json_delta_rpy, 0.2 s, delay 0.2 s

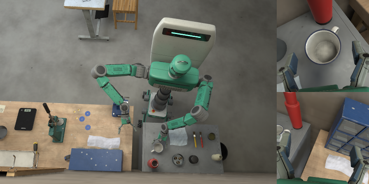R 547 -300 293, 82 26 -50, 31 -95 0, 116. L 582 -6 91, 70 -10 -71, -14 -99 0, 110. Base. Camera 785 -237 1865, -36 -2 -93, -16 99 4

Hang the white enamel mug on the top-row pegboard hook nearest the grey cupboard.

{"left": {"position": {"x": 6.2, "y": -1.1, "z": -14.6}, "rotation": {"roll": 0.1, "pitch": -0.2, "yaw": 0.0}}}
